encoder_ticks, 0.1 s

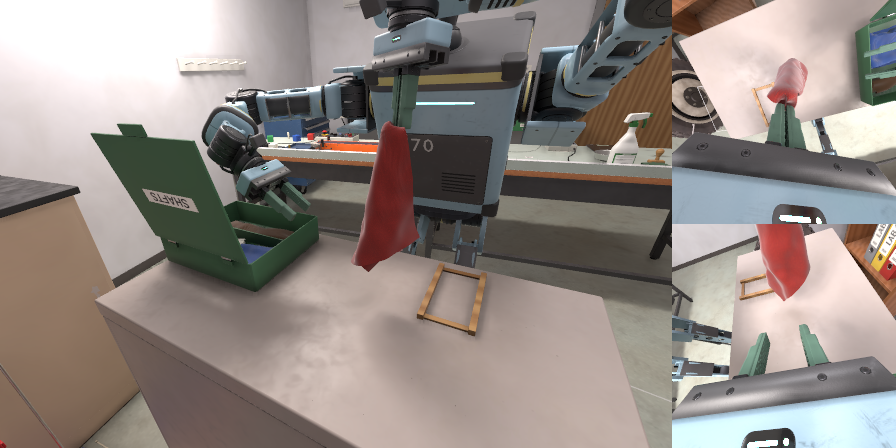R joints 114 67 -99 108 138 -51 -72, 468 -199 170, 1 82 -58, 100 -1 0, 43. L joints 145 16 -91 93 109 -93 47, 467 19 352, 17 0 -99, -51 -86 -8, 2. Torso joints 418. Base. Camera 943 169 420, -78 -45 -44, -48 88 -5
3342,2808,927,3272,3620,1469,1233,43,3698,2227,1015,3107,3293,986,2583,2,418,0,0,2048

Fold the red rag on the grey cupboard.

3341,2808,927,3272,3621,1470,1232,43,3696,2224,1017,3105,3292,982,2479,0,418,0,0,2048
